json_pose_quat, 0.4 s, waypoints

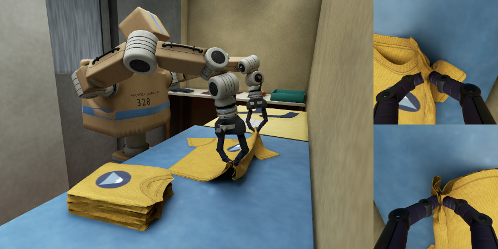R 563 -198 886, 19 12 -97, -98 9 -18, 1, tips 0 -1 144, 0 16 145. L 557 220 886, 20 -11 -97, 98 12 19, 0, tips 0 -3 143, 0 -19 144. Base. Camera 719 -834 1169, -44 86 -26, 89 46 2
{"right": {"position": [0.563, -0.198, 0.886], "rotation": [0.111, -0.673, 0.731, -0.022], "gripper": 0.001, "thumb": [0.000, -0.001, 0.144], "index": [0.000, 0.016, 0.145]}, "left": {"position": [0.557, 0.220, 0.886], "rotation": [0.113, 0.665, 0.738, 0.027], "gripper": 0.000, "thumb": [0.000, -0.003, 0.143], "index": [0.000, -0.019, 0.144]}, "base": [0.000, 0.000, 0.000]}

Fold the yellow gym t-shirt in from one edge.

{"right": {"position": [0.568, -0.196, 0.931], "rotation": [0.126, -0.689, 0.709, -0.080], "gripper": 0.000, "thumb": [0.000, 0.024, 0.126], "index": [0.000, -0.025, 0.119]}, "left": {"position": [0.562, 0.223, 0.931], "rotation": [0.122, 0.681, 0.717, 0.087], "thumb": [0.000, -0.027, 0.126], "index": [0.000, 0.019, 0.122]}}
